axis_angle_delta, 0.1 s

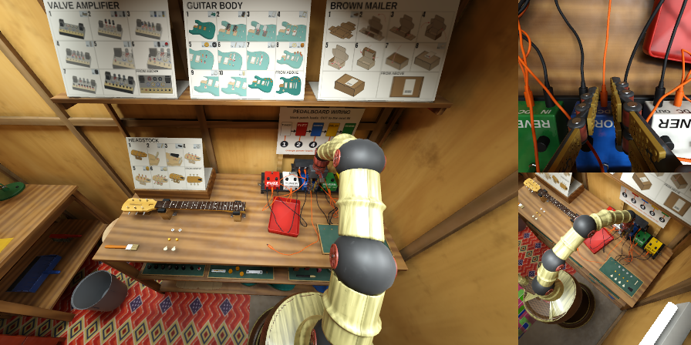R 692 -200 88, 1 0 -100, 10 100 0, 17. Base. Camera 63 179 900, 70 -8 -71, -11 -99 0

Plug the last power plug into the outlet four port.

position: -1.9 1.4 4.0; rotation: 0.02 -0.06 1.00 2.5
base: 0.0 0.0 0.0
